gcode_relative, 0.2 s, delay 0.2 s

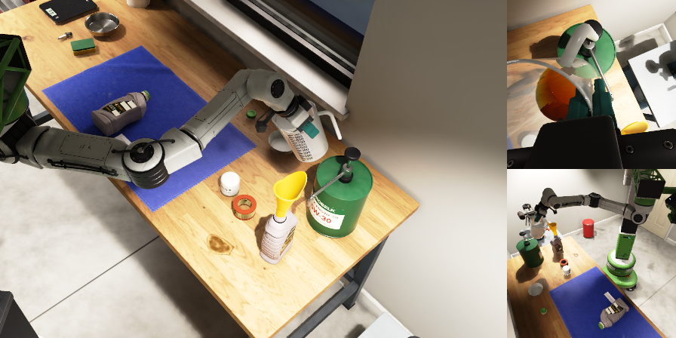R 471 -762 455, 14 -60 -78, -85 -48 22, 9. Camera -526 -581 1496, 63 -2 -78, 5 -100 7

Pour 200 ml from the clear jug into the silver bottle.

G91 G1 X-34.0 Y-14.2 Z14.1 A-6.2 B0.6 C4.5 S5.8
